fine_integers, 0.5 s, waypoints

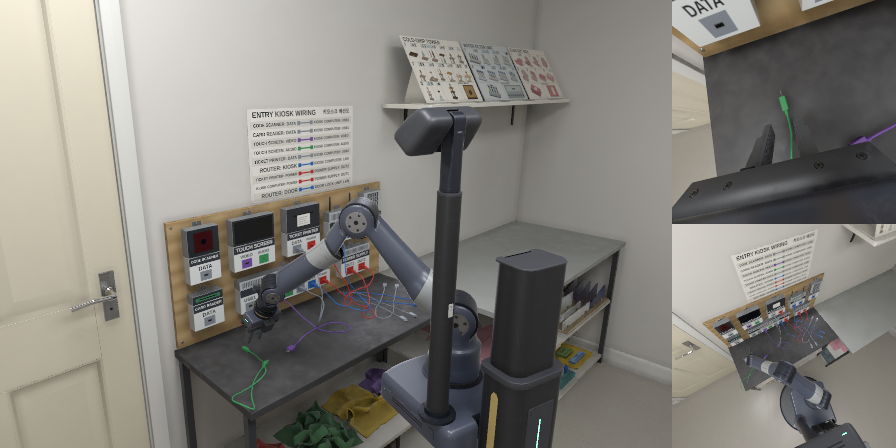R 505 421 72, 47 15 -87, 30 -95 -1, 30. Base. Camera -828 842 820, 85 -46 -27, -48 -88 0
50501,42090,7181,-29250,-4405,-7656,2970,0,0,0

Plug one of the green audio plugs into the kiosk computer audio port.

54567,43302,5181,-29209,-4393,-7820,2970,24,8,3
